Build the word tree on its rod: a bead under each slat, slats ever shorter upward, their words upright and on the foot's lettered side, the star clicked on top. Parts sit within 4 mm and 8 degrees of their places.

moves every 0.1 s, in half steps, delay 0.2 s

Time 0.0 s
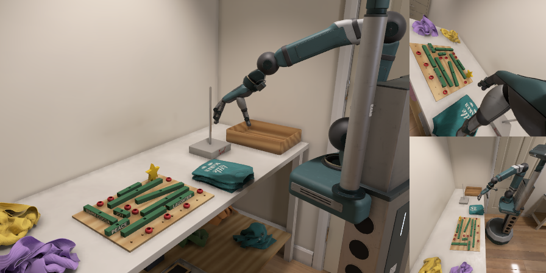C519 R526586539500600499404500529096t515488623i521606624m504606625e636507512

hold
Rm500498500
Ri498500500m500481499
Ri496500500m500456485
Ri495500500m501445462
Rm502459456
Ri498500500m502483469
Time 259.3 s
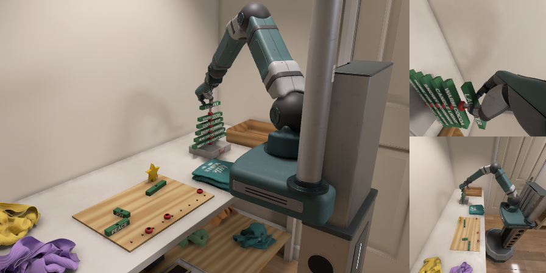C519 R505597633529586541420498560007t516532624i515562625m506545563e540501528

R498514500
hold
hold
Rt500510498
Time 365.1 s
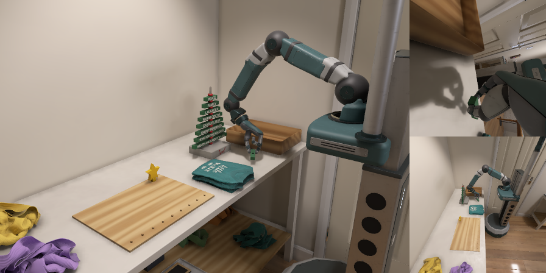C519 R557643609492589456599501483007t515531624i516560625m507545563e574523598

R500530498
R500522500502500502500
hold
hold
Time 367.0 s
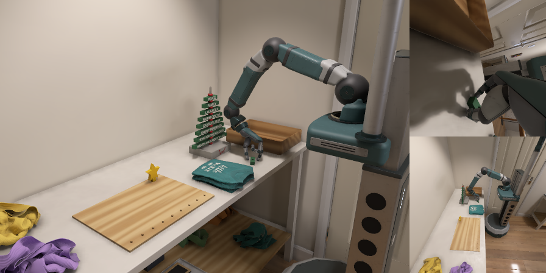C519 R557651609492590457598500483018t515523624i516570625m507543568e572529599

Rm500500502
Rm500500502
hold
R500490500t500503500i500498500
R500472500t500507499i500494499m500500498
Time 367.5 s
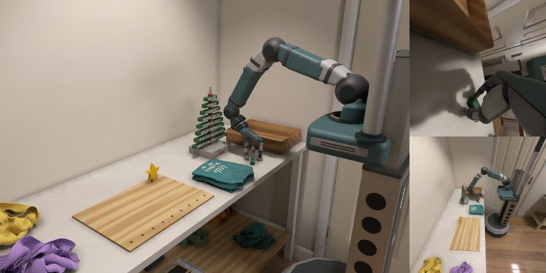C519 R557651609492590457598500483018t515524624i516570625m507543574e572529599

R500458500497492508500t500502500i500498500m499500500
R502456500491478525500t500505499i500495499m500500499
R504468501487462541500t500498500i499501500m500500501
R504482503487450551500
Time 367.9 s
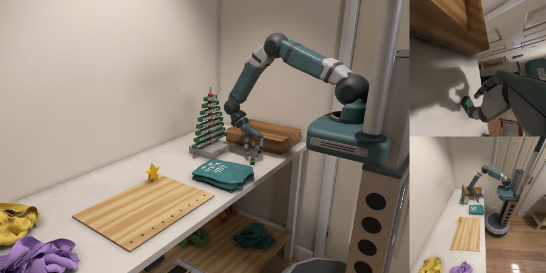C519 R557643609488588454599508489012t515528624i516566625m506543573e575522597

R502494502489444553500
R500498502493438552500
R500498500497436550500
R498498500502434547500
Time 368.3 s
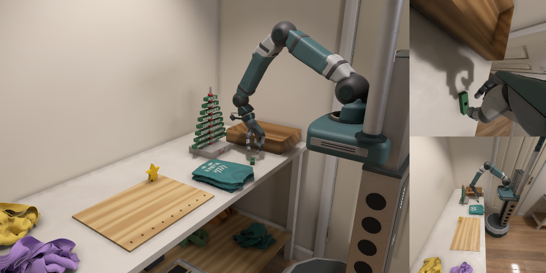C519 R557641608479577440587543525014t515526624i515567625m507543574e581512596

R498498500504432543500
R496500499509430540500
R496500497511428538500
R496498497516426534500
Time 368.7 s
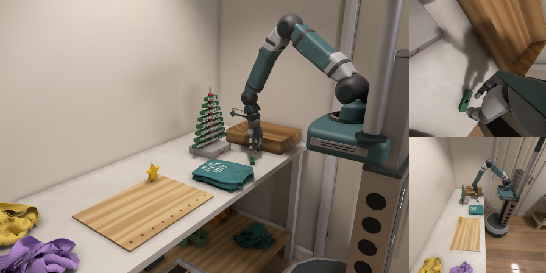C519 R557641608486573433547564560014t515526624i515567625m507543574e585506594

R497498496518428531500
R497498496521428527500
R497498496525428524500
R497498496527426522500
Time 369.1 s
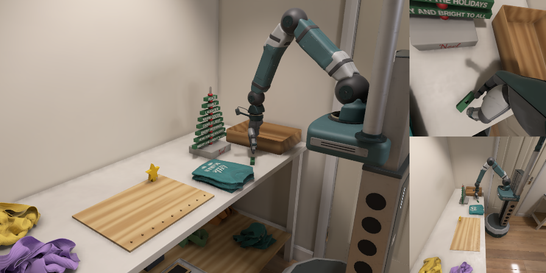C519 R557641608504580440495560580014t515526624i515567625m507543574e588501590

R497498494532428520500
R497498492534428517500
R497500490536430515500
R497500490539432513500
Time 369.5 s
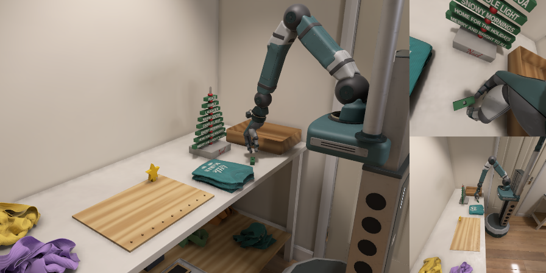C519 R557641608517592466445538574014t515526624i515567625m507543574e589498587

R500502488543434512500
R502504488547434510500
R502508488547440508500
R501510490546446506500
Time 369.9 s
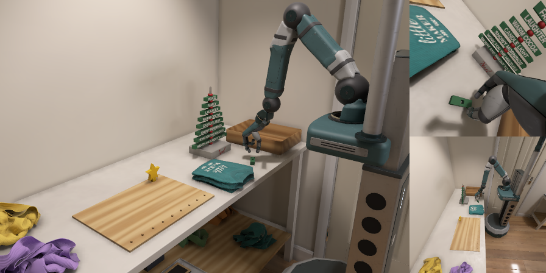C519 R557641607518598499416516551014t515526624i515567625m507543574e588498585

R501510492538458505500
R501512494528472504500
R501512496518484502500
hold
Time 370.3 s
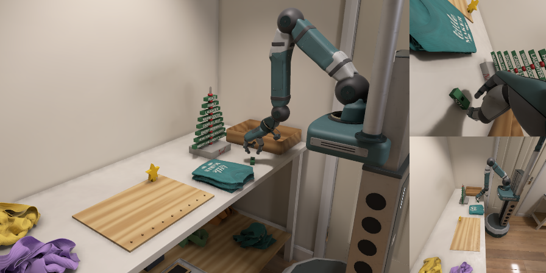C519 R557643607508593535402501519014t515526624i515567625m507543574e581504586

hold
R500500500500500500500
hold
hold
hold
